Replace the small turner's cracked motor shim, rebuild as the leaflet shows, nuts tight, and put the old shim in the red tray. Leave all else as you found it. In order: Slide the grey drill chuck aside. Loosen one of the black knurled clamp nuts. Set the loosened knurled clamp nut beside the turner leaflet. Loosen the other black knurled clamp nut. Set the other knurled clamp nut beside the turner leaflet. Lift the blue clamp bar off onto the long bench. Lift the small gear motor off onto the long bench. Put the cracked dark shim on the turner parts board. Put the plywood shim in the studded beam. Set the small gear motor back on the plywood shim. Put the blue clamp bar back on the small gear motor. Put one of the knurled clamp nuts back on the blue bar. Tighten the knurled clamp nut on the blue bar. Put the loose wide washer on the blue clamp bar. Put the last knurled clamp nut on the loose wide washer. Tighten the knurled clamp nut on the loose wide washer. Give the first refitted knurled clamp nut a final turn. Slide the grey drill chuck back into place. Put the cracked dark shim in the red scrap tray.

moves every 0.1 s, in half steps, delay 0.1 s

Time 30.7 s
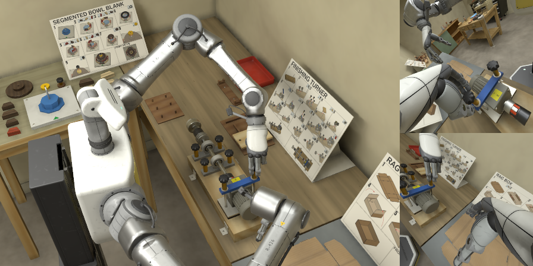C542 R526811490476597506574515565104t509490633i525612635m506613635r489613631e483766393 L518820561500600500510500599041t514479634i525421635m507422636r489455565e469739643

L497500501500600500500m500498500r500501506
L497500501500606500500t500498500i501501500
L498498499502608501500
L497498501502606501500r500500501e555512410
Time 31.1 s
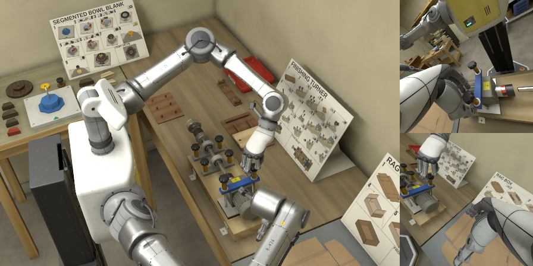C542 R526812490476597506574515565104t509490633i525612635m506613635r489613631e483766392 L518821561501600499575500566041t514478634i526421635m507421636r489456570e480747632

L496498500502606501500
L496498500503608499500
L496498500503608499500
L497498501504606500500
